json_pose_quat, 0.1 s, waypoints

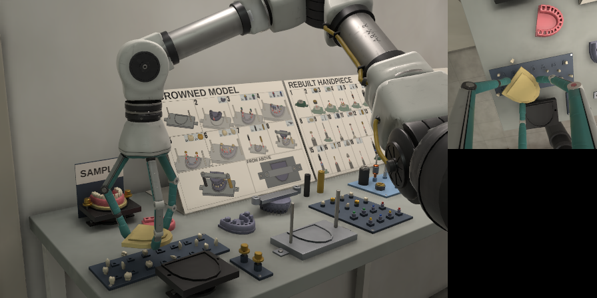R 470 -413 65, 0 0 -100, -99 15 0, 67, tips 0 -36 199, 36 21 199, -36 21 199. Base. Camera 390 366 417, -6 -97 -25, -100 6 1
{"arm": {"position": [0.470, -0.413, 0.065], "rotation": [0.002, 0.651, -0.759, 0.002], "gripper": 0.067, "thumb": [0.000, -0.036, 0.199], "index": [0.036, 0.021, 0.199], "middle": [-0.036, 0.021, 0.199]}, "base": [0.000, 0.000, 0.000]}

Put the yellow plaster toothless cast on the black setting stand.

{"arm": {"position": [0.404, -0.349, 0.065], "rotation": [0.003, 0.391, -0.920, -0.002], "gripper": 0.053, "thumb": [0.000, -0.026, 0.197], "index": [0.021, 0.014, 0.196], "middle": [-0.023, 0.012, 0.197]}}
